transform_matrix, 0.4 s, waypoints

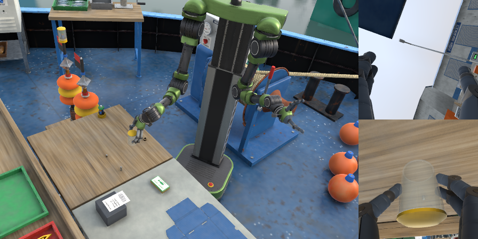R 579 -329 880, 36 -23 -91, 54 84 0, 50, tips 0 -32 144, 12 35 147, -12 34 146. L 403 524 1298, 59 55 58, 43 40 -81, 126, tips 0 75 145, 12 -74 147, -12 -74 147. Base. Camera 1775 413 2178, -73 -28 -63, -43 90 10
right matrix: -0.760 0.544 0.356 0.579 0.494 0.839 -0.228 -0.329 -0.423 0.002 -0.906 0.880; gripper: 0.050; thumb: 0.000 -0.032 0.144; index: 0.012 0.035 0.147; middle: -0.012 0.034 0.146
left matrix: 0.683 0.427 0.593 0.403 -0.730 0.400 0.554 0.524 -0.001 -0.811 0.585 1.298; gripper: 0.126; thumb: 0.000 0.075 0.145; index: 0.012 -0.074 0.147; middle: -0.012 -0.074 0.147
base: 0.000 0.000 0.000

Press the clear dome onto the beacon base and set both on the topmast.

right matrix: -0.717 0.613 0.334 0.500 0.554 0.790 -0.262 -0.490 -0.424 -0.003 -0.906 0.922; gripper: 0.035; thumb: 0.000 -0.012 0.139; index: 0.012 0.016 0.143; middle: -0.012 0.016 0.142
left matrix: 0.683 0.428 0.592 0.402 -0.730 0.400 0.554 0.524 0.000 -0.811 0.586 1.298
